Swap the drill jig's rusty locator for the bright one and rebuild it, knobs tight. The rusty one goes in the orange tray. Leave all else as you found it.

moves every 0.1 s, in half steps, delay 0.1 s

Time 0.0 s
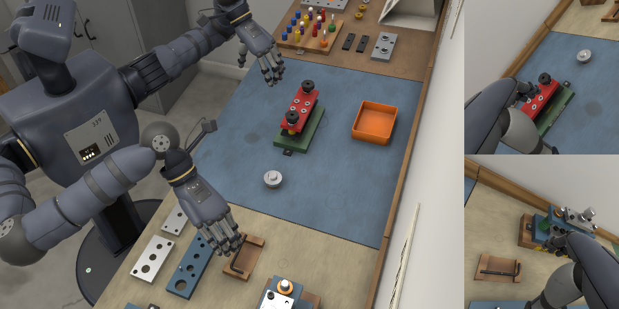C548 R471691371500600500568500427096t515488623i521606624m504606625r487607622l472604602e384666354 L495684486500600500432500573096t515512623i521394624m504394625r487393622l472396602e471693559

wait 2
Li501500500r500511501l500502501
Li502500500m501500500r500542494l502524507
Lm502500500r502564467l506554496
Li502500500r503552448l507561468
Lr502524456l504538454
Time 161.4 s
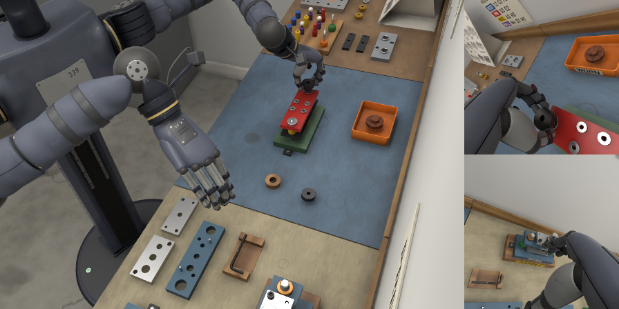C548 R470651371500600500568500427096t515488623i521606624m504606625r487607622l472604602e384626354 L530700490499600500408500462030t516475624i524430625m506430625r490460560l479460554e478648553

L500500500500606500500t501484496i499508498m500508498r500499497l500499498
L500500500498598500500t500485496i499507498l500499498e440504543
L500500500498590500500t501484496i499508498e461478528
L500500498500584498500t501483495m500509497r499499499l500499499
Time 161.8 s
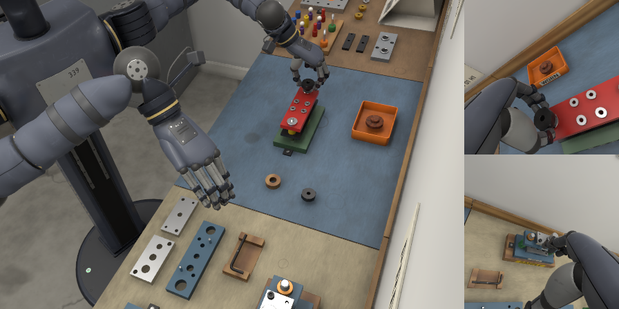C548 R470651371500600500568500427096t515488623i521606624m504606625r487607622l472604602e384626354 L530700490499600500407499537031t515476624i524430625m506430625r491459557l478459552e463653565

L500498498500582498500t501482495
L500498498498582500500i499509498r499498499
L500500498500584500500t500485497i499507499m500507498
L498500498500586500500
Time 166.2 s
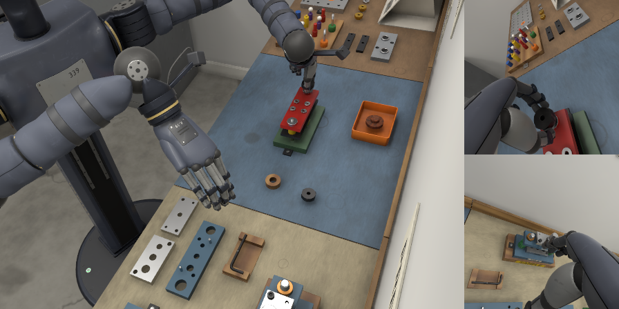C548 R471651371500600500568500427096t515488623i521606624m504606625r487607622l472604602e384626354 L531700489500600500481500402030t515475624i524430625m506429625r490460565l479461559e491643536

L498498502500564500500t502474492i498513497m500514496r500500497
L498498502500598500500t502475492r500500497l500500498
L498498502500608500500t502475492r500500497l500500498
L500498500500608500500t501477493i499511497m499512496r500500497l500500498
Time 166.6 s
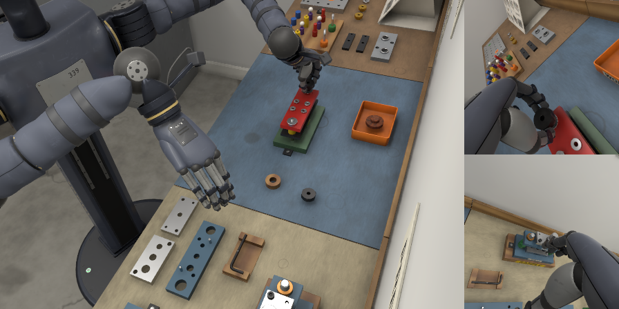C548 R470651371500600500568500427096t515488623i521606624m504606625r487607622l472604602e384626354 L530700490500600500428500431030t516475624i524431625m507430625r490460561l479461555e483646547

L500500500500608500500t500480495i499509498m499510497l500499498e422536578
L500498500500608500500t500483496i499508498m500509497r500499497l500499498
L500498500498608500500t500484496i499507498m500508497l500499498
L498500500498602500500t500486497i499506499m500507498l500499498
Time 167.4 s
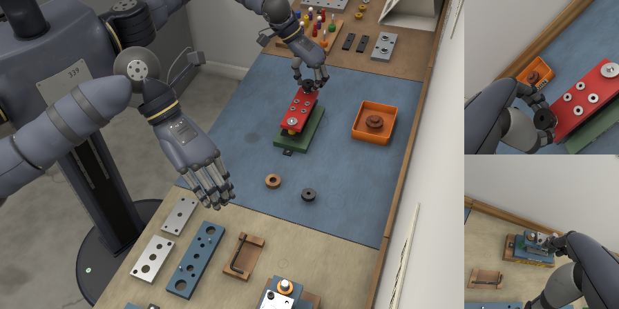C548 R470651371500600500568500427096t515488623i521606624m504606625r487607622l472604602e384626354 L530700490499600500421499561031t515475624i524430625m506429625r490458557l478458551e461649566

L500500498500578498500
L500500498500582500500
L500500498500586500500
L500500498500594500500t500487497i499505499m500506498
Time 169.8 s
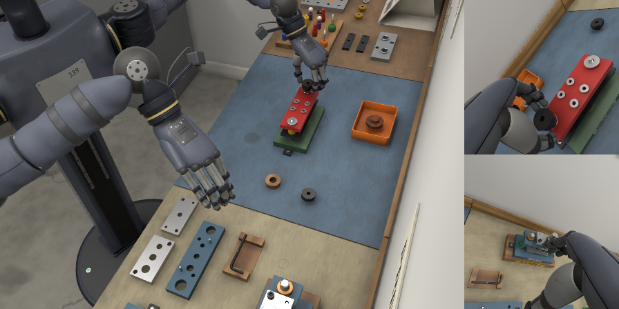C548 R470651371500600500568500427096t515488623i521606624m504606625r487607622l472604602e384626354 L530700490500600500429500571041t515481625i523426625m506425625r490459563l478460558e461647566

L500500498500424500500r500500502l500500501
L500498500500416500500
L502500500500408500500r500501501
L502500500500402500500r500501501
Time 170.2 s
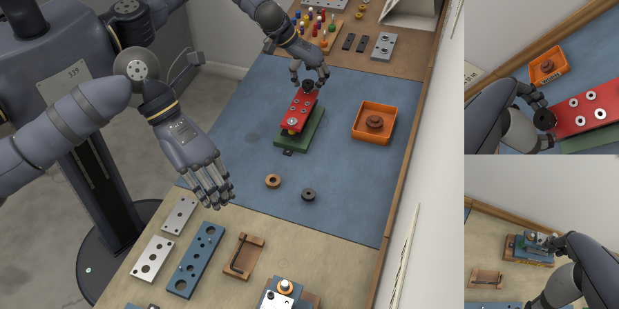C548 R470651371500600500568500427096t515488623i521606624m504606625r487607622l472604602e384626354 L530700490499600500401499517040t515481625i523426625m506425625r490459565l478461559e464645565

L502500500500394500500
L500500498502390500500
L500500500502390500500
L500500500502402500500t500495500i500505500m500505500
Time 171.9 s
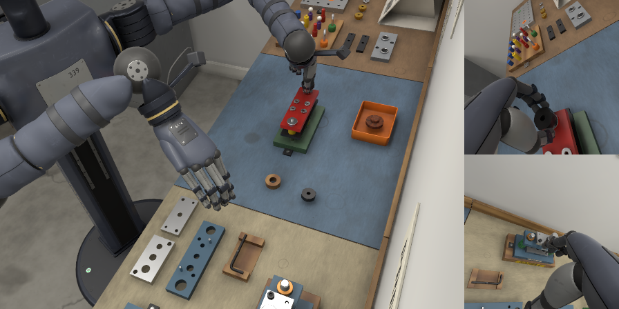C548 R471651371500600500568500427096t515488623i521606624m504606625r487607622l472604602e384626354 L530700489500600500478500402030t515475624i524430625m506430625r490460559l479460554e491644536

L500500500500592500500l500499498
L500498500500606500500t502485496i499509498m500507498r499499499
L500500500500608500500t502480495i499511498m500509497l500499499
L500500500500610500500t502477493i499512497m500510496r500499499e422530578
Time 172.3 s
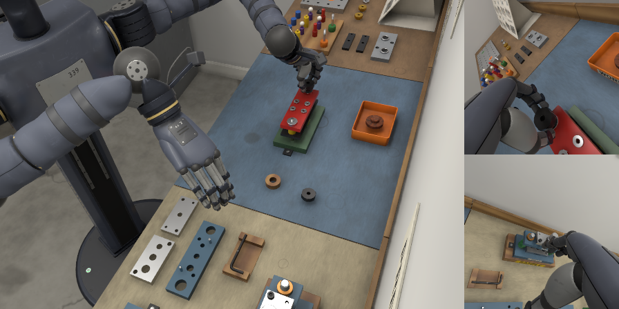C548 R470651371500600500568500427096t515488623i521606624m504606625r487607622l472604602e384626354 L530700490499600500422500437030t516476624i524430625m506430625r490459557l478459551e480647551

L498498500500610500500m500510497r500499499
L498500498498608500500t502478494m500509497
L498500498498604500500t502479494i498511497r500499499e436502547
L498500498500594500500t502480494e456480532
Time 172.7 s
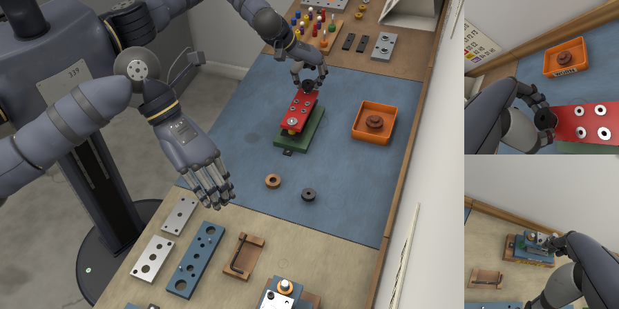C548 R471651371500600500568500427096t515488623i521606624m504606625r487607622l472604602e384626354 L530701490499600500400499505029t515475624i524431625m506431625r490458556l478458551e467652562

Re500500500 L498500498500586500500t501481495i498510498e477462517
L498500498498582500500m500508497
L500500498498578500500
L500500498498578500500t502482495
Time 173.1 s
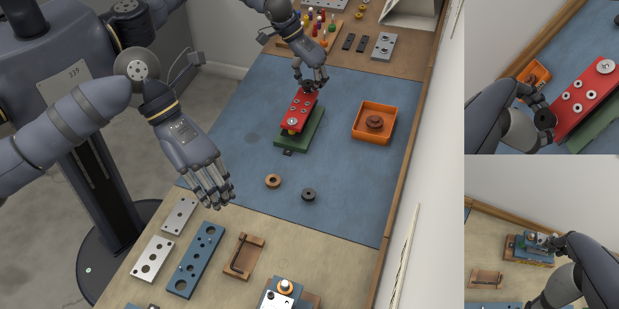C548 R471651371500600500568500427096t515488623i521606624m504606625r487607622l472604602e384626354 L530701490500600500425499566030t515475624i524430625m506430625r490457556l478458551e461646566

L498500498500582500500m500507498
L498500498500588500500i499509498
L498500498500594500500
L498500498500602500500
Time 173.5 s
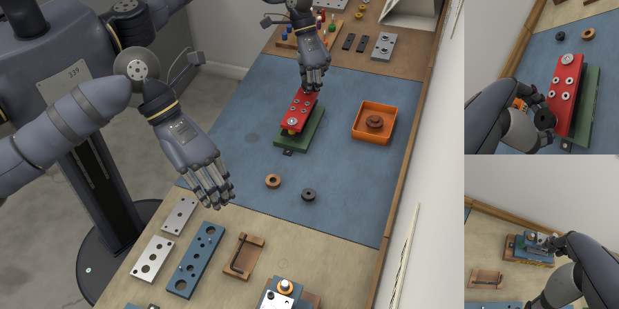C548 R471651371500600500568500427096t515488623i521606624m504606625r487607622l472604602e384626354 L531701490500600500478500597030t515475624i523431625m506431625r490457556l478458551e467647563

L498500498500608500500
L498500496500610500500
L498500496500608500500
L496500498502608500500
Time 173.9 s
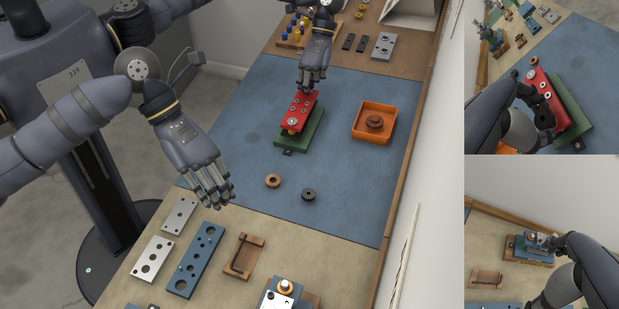C548 R471651371500600500568500427096t515488623i521606624m504606625r487607622l472604602e384626354 L531701490500600500554500584030t516476624i524431625m505431625r490457556l478458551e481646549

Re500500500 L496500498502594500500t500489498i499506499m500504499e545490432
L498498498502558500500t500498500i500501500m500501500
L498498500502508498500t500501500i500498500m500498500
L496500500502448498500t499502500i500497500m500497500
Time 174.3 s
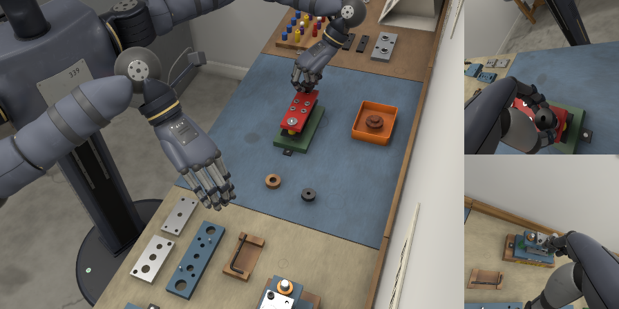C548 R471651371500600500568500427096t515488623i521606624m504606625r487607622l472604602e384626354 L531700489500600500594500534032t517477625i524430626m505431625r490457556l478458551e491645537

L498500502500408500500t499503500i500496500m500496500
L498500504500394500500
L498500502500390500500
L498500500500388500500r500501502l500501501
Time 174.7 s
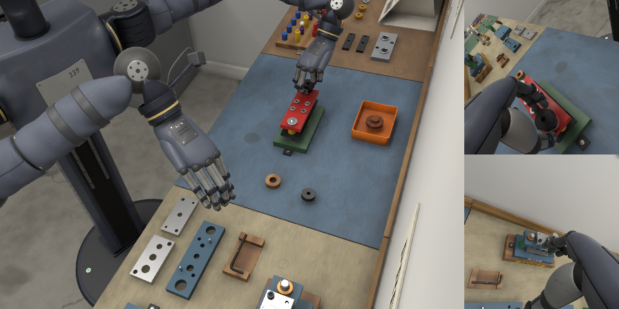C548 R471651371500600500568500427096t515488623i521606624m504606625r487607622l472604602e384626354 L531701489500600500552500585039t516480625i524426626m505427625r490457556l478458551e479647552

L500500500500390500500m500499500r500503503l500500503e425512566
L500498500500396498500t499500500r500502506l500502505
L500498500498402498500m501499500l500501503
L498500500498412498500r500500503l501502505
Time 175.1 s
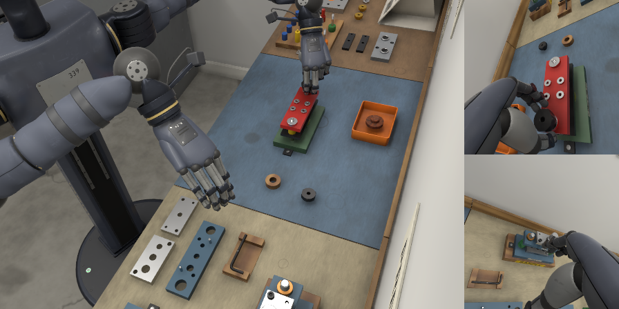C548 R470651371500600500568500427096t515488623i521606624m504606625r487607622l472604602e384626354 L531701489499600501484499599040t516481625i524426626m505426625r490460559l478459554e468648562

L498500500500422498500r500500502l501501503
L500500500500424500500r500500502l501501503
L500500498500424500500r500500502
L500500498500426500500r500500502l500500501
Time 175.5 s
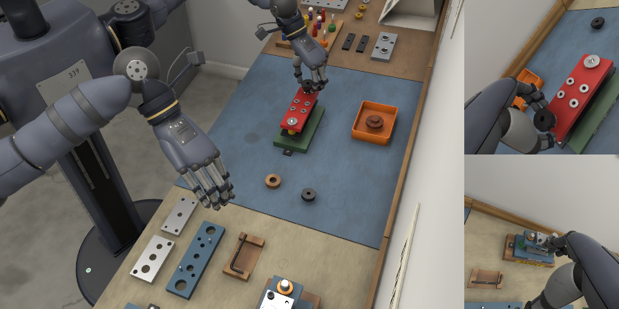C548 R470651371500600500568500427096t515488623i521606624m504606625r487607622l472604602e384626354 L530701490500600501424499565040t515481625i524426626m506426625r490460563l479461558e461644566

L500498500498422500500r500500502l500500501
L500498500498414500500
L502500498500406500500
L502500498502398500500
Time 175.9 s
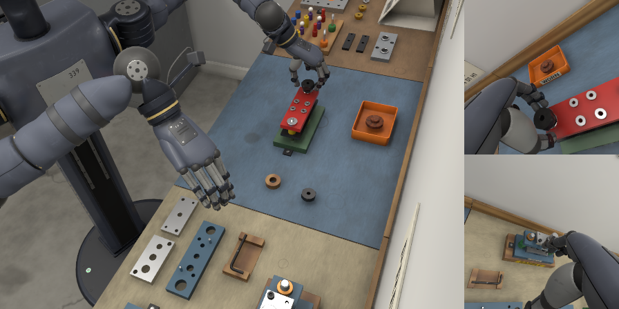C548 R470651371500600500568500427096t515488623i521606624m504606625r487607622l472604602e384626354 L530700490500600500402500517040t515481625i524426626m506426625r490460565l479461559e465644564

L502500500502394500500
L500500500500392500500
L500500500500394500500t500495500i500505500m500504500
L498500500502418502500t500494500i500506500m500505500
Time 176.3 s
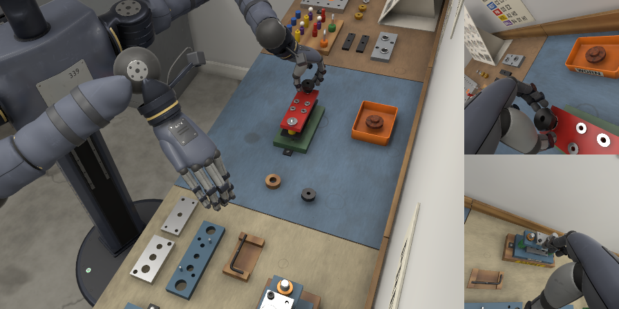C548 R471651371500600500568500427096t515488623i521606624m504606625r487607622l472604602e384626354 L531700489501600499425500434040t515481625i524426626m506426625r490460566l479461560e484647547

L498500500502442502500m500505500e534502456
L498502500502454502500t500497499i499502499m500502499
Re500502500 L498502500500458502500t502487497i499507498m500505498r500500498l500500498e520490469
Re500506500 L498500500500460502500t503478494i498511497m499510497r500500497l501500497e517478473
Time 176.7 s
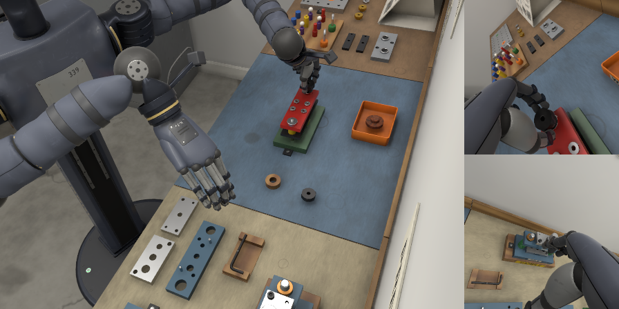C548 R471651371500600500568500427096t515488623i521606624m504606625r487607622l472604602e384626354 L531700490501600500457500410033t515477625i524430626m506429626r490460566l479461560e488647540

L498498500500470500500t503474492i498514496m499512496
Re500500500 Lt503474491i498514496r500500497l501499497e504486492
L498498502500538502500t503475492i498515496m500513496r500500497
L498498502500586502500t502476492m500512496l500500498
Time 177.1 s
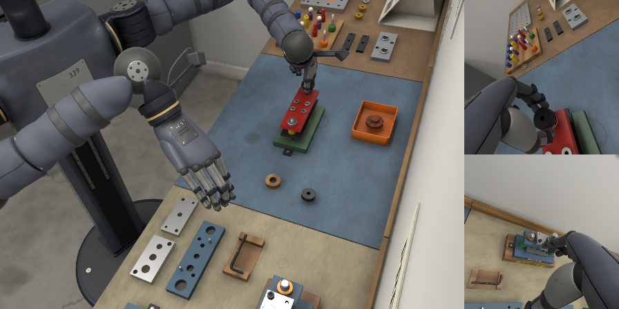C548 R471651371500600500568500427096t515488623i521606624m504606625r487607622l472604602e384626354 L531701489500600500473500404029t515474624i524430625m505430625r490460562l479460556e489644538

L498500502500604500500t502478493i498514496m500511496r500500497l500500498
L500500500500608498500t501480494i498512497m500509497l500500498
L500498500500610500500t500482495i498511498m500508498r500499497l500499498
L500498500500608500500t500483496m501507498l500499498e420528574
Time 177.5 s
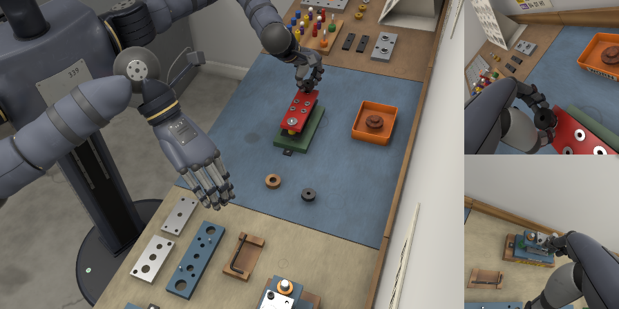C548 R470651371500600500568500427096t515488623i521606624m504606625r487607622l472604602e384626354 L530701490500600500418500442029t516475624i524431625m505431625r491460559l479460554e481647550

L500500500498606500500i499510498
L500500500498604500500t499485496i499509498m501506498r499499499l500499499
L498500500498596500500t500486497i499508498l500499499e448492537
L498500498498586500500t500488497i499507498m500505498r499499499e471470521
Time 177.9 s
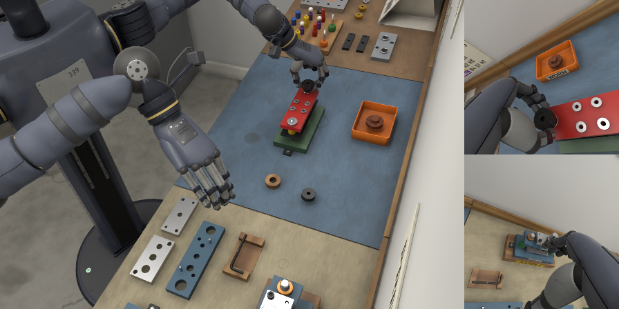C548 R470651371500600500568500427096t515488623i521606624m504606625r487607622l472604602e384626354 L530701490499600501402499520030t515475624i524431626m506430625r490459557l479459552e465652564

Re500498500 L500500498500580500500t501489497r500498499e488464509
L500500500498578500500
L500500500498578500500t502486497i498507499m500506499
L500500498500580500500t502479494i498511497m500509497
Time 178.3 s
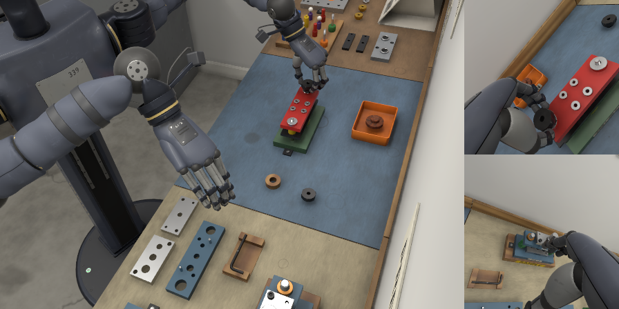C548 R470651371500600500568500427096t515488623i521606624m504606625r487607622l472604602e384626354 L530701490499600500438500578030t515476624i524431625m506430625r490457556l478458551e462646566

L498498498500586500500t502476493i498512497m500510497
L498500498500592500500t501477494
L500500498500600500500t502478494m500509497
L498500498500606500500t502479494i498511497
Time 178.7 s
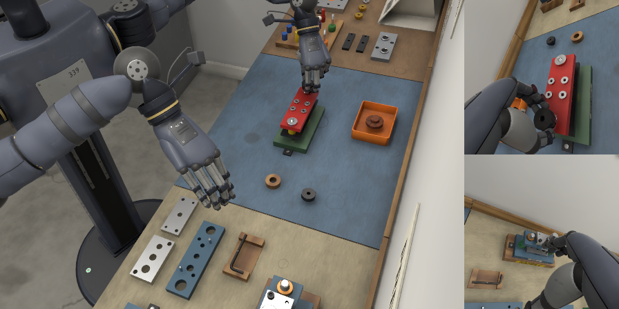C548 R471651371500600500568500427096t515488623i521606624m504606625r487607622l472604602e384626354 L531701490500600500490499600030t515476624i524431625m506431625r490457556l478458551e469647561

L498500498500608500500t501481495i499510498m500508498
L498500498500610500500t501482495i499509498m500507498
L498500498500610500500t501483496m500506498
Re500502500 L498500498500602500500t500487497i499506498m500505498e552490424
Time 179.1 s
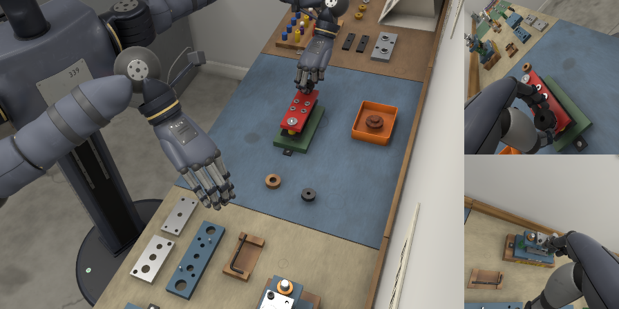C548 R471651371500600500568500427096t515488623i521606624m504606625r487607622l472604602e384626354 L531701490500600499573500568030t515476624i524431625m506431625r490457556l478458551e487646542

L498500498502570500500t500496499i499502499m500502499
L498498498502532500500t499500500i500499500m500499500
L498500500502510500500t499502500i500498500m500497500
L498500500t499502500i500497500m500496500
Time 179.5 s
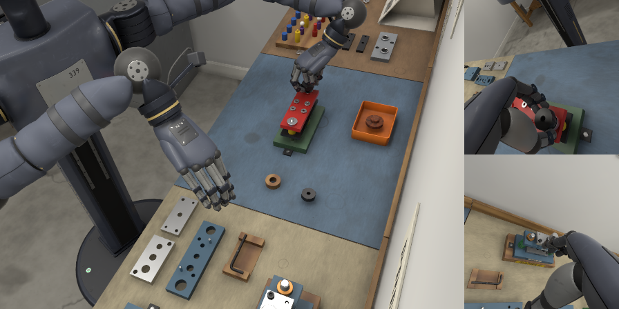C548 R471651371500600500568500427096t515488623i521606624m504606625r487607622l472604602e384626354 L531701490499600499595501532032t516478624i524431625m506431625r490457556l478458551e491645536

Lt499503500i500496500m500496500
hold
L500500500500494500500m500499500
L500500500500456498500i500499500r500502504l501502502
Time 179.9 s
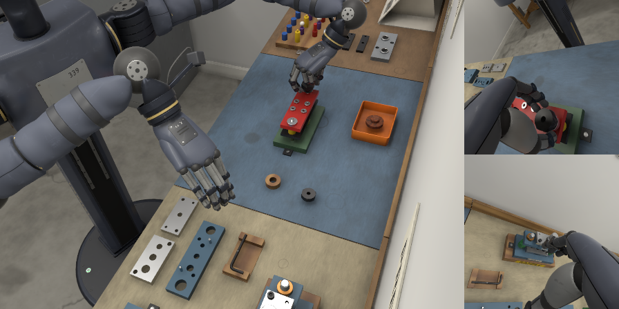C548 R470651371500600500568500427096t515488623i521606624m504606625r487607622l472604602e384626354 L530701489500600500595501531039t516481625i524427625m506426625r490457556l478458551e491645535

L498500502502412498500r500501503l501503503
L498500504500394500500r500502507l500502505
L498498502498390500500r500500504
L500498502498390500500i499500500r500500504l500500503
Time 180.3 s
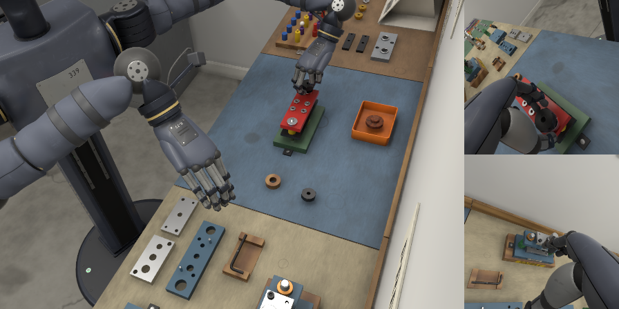C548 R470651371500600500568500427096t515488623i521606624m504606625r487607622l472604602e384626354 L530701490500600501557499582040t515481625i524426625m506426625r490459561l478461555e480647551

L500498500500392500500t500499500r500500502e425514568
L500498500500394500500r500500502l501500502
L500498500498398498500r500500502
L498500500498408498500r500500502l500500502e452480536
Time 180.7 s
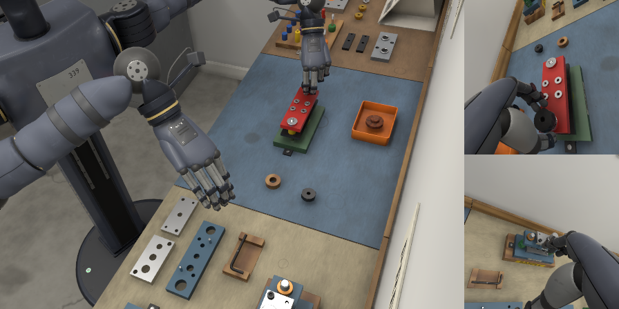C548 R470651371500600500568500427096t515488623i521606624m504606625r487607622l472604602e384627354 L531701490499600501480499598040t515481625i523426625m506426625r490459564l479461558e466648563

L498498498498420498500r500501501
L498500498500424500500r500501501l500500501
L500500500500424500500
L500500500500426500500
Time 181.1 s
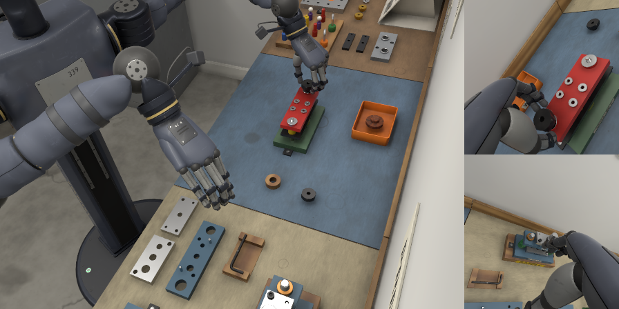C548 R470651371500600500568500427096t515488623i521606624m504606625r487607622l472604602e384626354 L530701489500600501427499568040t515481625i523426625m506426625r490460566l478461559e461643566

L500500500500424500500e516508491
L502500500500416500500
L502498500500408500500
L502498498500400500500
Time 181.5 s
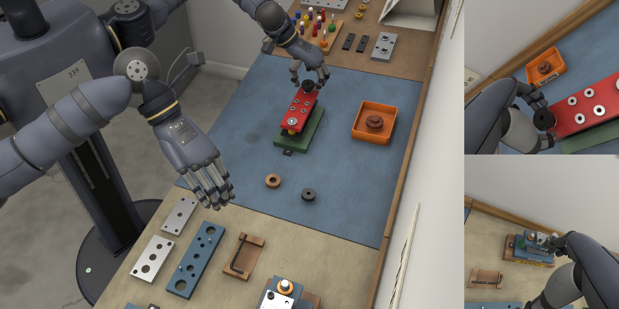C548 R470651371500600500568500427096t515488623i521606624m504606625r487607622l472604602e384627354 L530701490499600500403499522040t515481625i523426625m506426625r490460566l479461559e465645564

L502500498500394500500
L500500500502392500500
L500500500502392500500t500498500i500501500m500501500
L500502500502410500500t500495500i500505500m500504500
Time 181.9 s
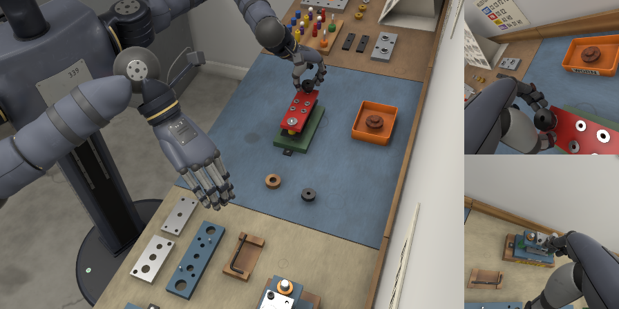C548 R470651371500600500568500427096t515488623i521606624m504606625r487607622l472604602e384626354 L531700490500600499415500447040t515481625i523426625m506426625r490460566l479461559e479646552

L498502500502436502500t500495500
L498500500500452502500t499495500i500505500m500504500
L498500500500458502500t501490498i500504499m500504499r500500499e521496471
Re500498500 L498500500500458502500t503475492i499512497m500511496r500500497l500500498e517480471
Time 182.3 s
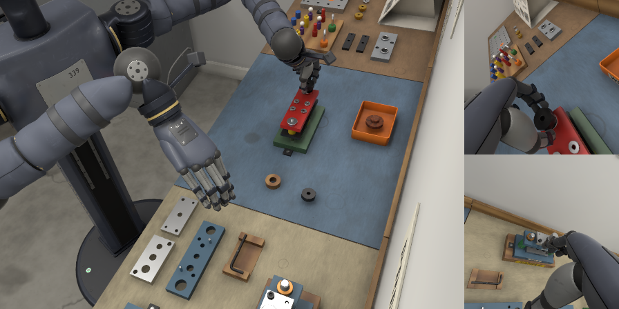C548 R471651371500600500568500427096t515488623i521606624m504606625r487607622l472604602e384626354 L531701490501600500458500409033t514477625i524429626m506429625r490460566l479461559e489647539

L498500500500466500500t505465486i498517495m500516494l501500497
Re498500500 L500498500502480500500t504470489i498515496m500514495r500500497e507484486
L500498502502522500500t503479494i498511497m499510497r500500497l501499497
L500498502500572500500t503485496i498509498m499507498r500500497
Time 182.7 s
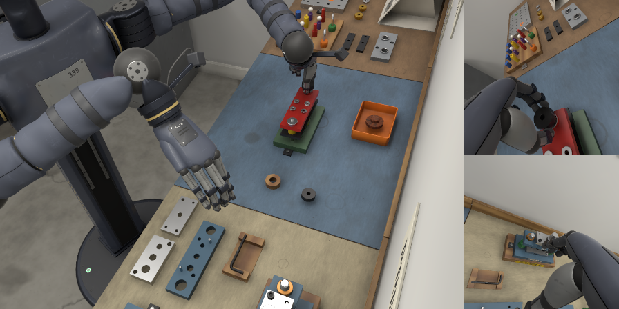C548 R471651371500600500568500427096t515488623i521606624m504606625r487607622l472604602e384626354 L530701489500600501475501403029t514474624i524429625m507430625r490460563l479461557e490644537

L500498502498602500500t503485496i499508498r500500497l500500498
L500500502498610500500t502488497i499507498m500505498r500500497l500500498
L500500500500608500500l500500498
L500498498500608500500t501485496i499508498r500499497l500499498e422526574
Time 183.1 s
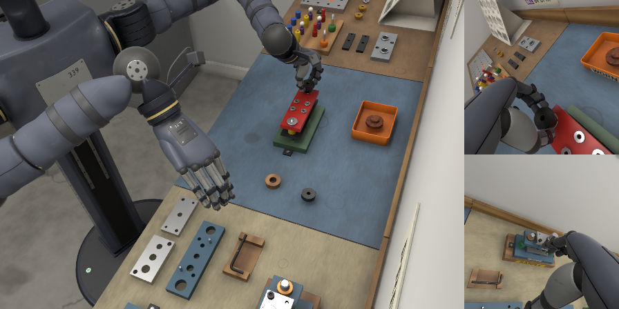C548 R470651371500600500568500427096t515488623i521606624m504606625r487607622l472604602e384626354 L530701490500600500416499446031t516475624i523429625m505430625r490460559l479460554e478648553

L500498498500608500500t501482495i499510498m500507498l500499498
L500498498500606498500
L500500498498598498500t501481495i499512498m501508498r499499499l500499499e446496537
L500500498498588500500t501478493i499513497m501510497e467474524
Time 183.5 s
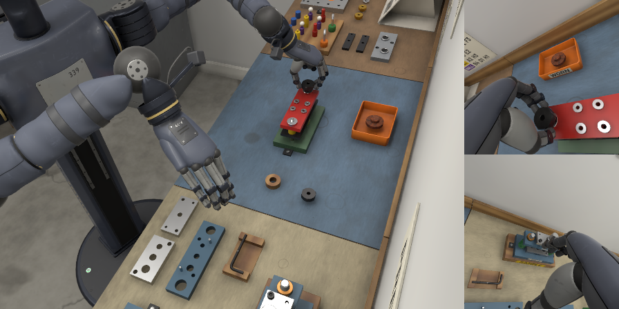C548 R471651372500600500568500427096t515488623i521606624m504606625r487607622l472604602e384626354 L530701490499600501401499514030t516475624i523429625m505430625r491459557l479459552e466651563

Re500500500 L498500496500582500500t502474492i499515497m500511497r499498499e483464511
L500498496500580500500m500512496
L500498496498578500500t503475492i498513496m500511496
L498500496498576498500t502480494i498510497m500508497
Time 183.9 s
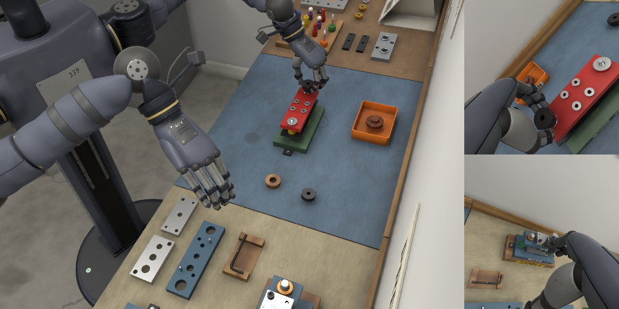C548 R471651371500600500568500427096t515488623i521606624m504606625r487607622l472604602e384626354 L531701490499600501429499570030t515475624i524430625m506431625r490457556l478458551e461646566

L498500498500582498500m500507498
L498498496500588500500t502482495i499509498m500506498
L498500496500596502500t501488497i500507499m500504499
L498500498500604500500t501486497
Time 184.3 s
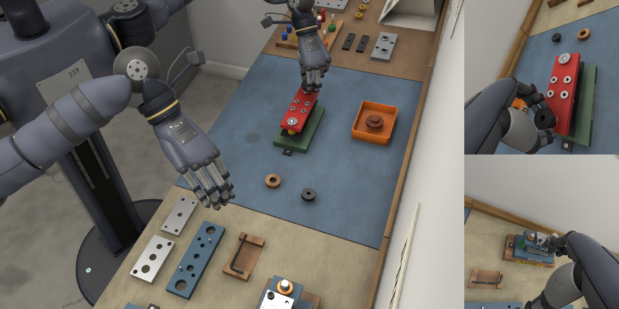C548 R470651371500600500568500427096t515488623i521606624m504606625r487607622l472604602e384626354 L531701490500600500491500600030t516476624i523430625m506431625r490457556l478458551e471647559

L496498498500608500500t501483496i499508498m500506498
L496500498502610500500t501480495i499510498m500507498
L496500498502610500500
Re500500500 L496500498502610500500e558492419
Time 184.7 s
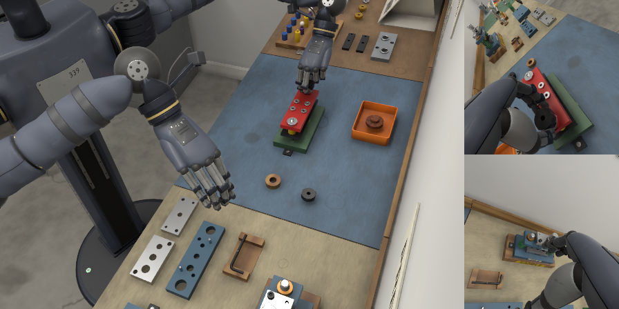C548 R471651371500600500568500427096t515488623i521606624m504606625r487607622l472604602e384626354 L531701490501600500567500574030t516476624i524430625m506431625r490457556l478458551e486646544

L496498498502586502500t500491498i499504499m500503499
L496498500502546502500t500500499i500499500m500499500
L496500500502488500500t499501500i500498500m500498500
L496500502502432498500t499502500i500497500m500496500
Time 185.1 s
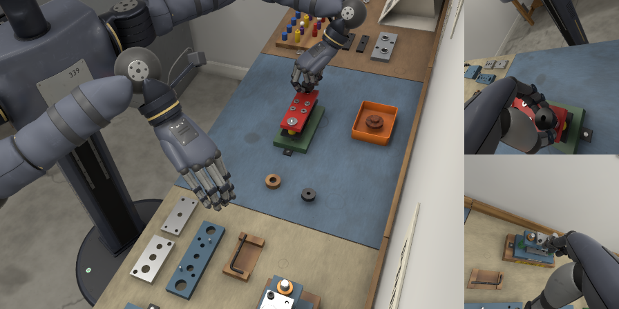C548 R471651371500600500568500427096t515488623i521606624m504606625r487607622l472604602e384626354 L531701489500600499594501535033t517478624i524429625m506431625r490457556l478458551e490646537

L498498504502402500500t499502500i500496500m500496500
L498500504500392502500t501501500i500498500
L498500502500390500500
Re500500500 L498500500500390500500t500501500r500501502l500501501e426512574
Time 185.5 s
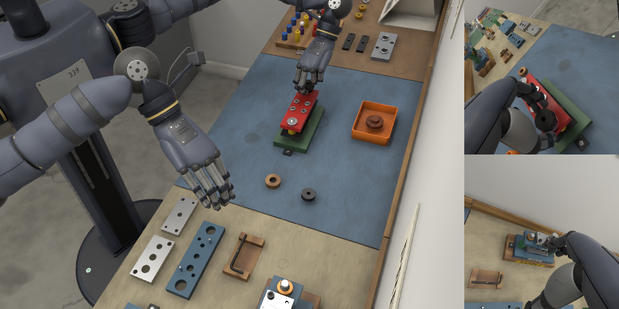C548 R470651371500600500568500427096t515488623i521606624m504606625r487607622l472604602e384626354 L531701490500600500547500589039t515480624i524426625m506427625r490457556l478458551e478647553

L498498500500394500500m500499500l500501504
L498500500500400500500r500502506l500501503
L498500502500406498500
L500498500500416498500r500501503l501502503
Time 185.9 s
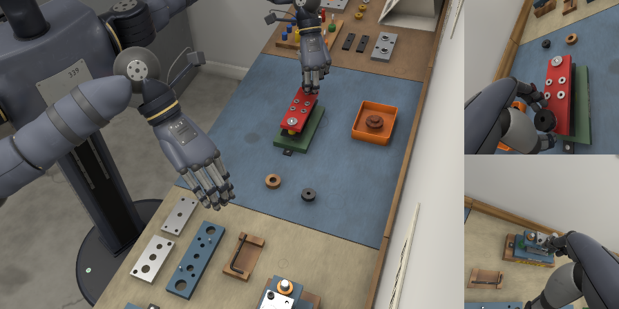C548 R470651371500600500568500427096t515488623i521606624m504606625r487607622l472604602e384626354 L530701490499600501470499595040t516481624i524426625m506426625r490459560l478460554e465647564

L500500498498424500500r500500502
L498502498500426500500r500500502l501501503
L498500500500424500500e498498502
Re500500500 L500500500500424500500r500500502l501500502e506520496
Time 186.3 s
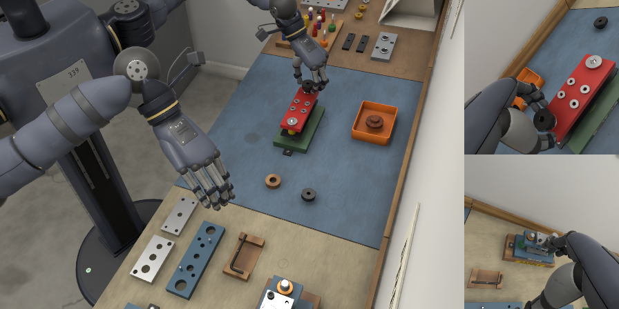C548 R470651371500600500568500427096t515488623i521606624m504606625r487607622l472604602e384626354 L530701490499600501422499563040t515481624i524426625m506426625r490459563l479461557e461645566

Re500500500 L502498500500420500500r500500502l500500502e521530487
L502498498500410498500
L502500498500400498500r500500501
L500500500500394500500
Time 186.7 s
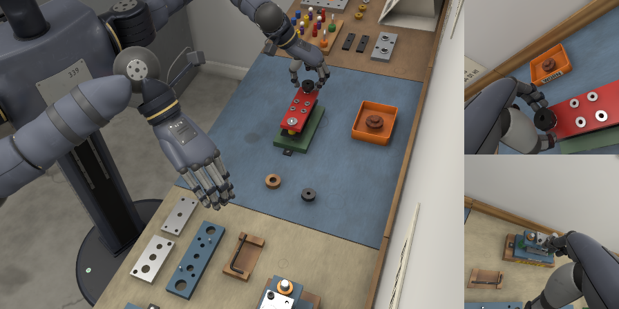C548 R470651371500600500568500427096t515488623i521606624m504606625r487607622l472604602e384626354 L530701490500600500401500513040t515481624i524426625m506426625r490459565l479461559e466648563

L500500500500392502500
L500500500502392502500
L500502500502390502500
L500502498502390502500
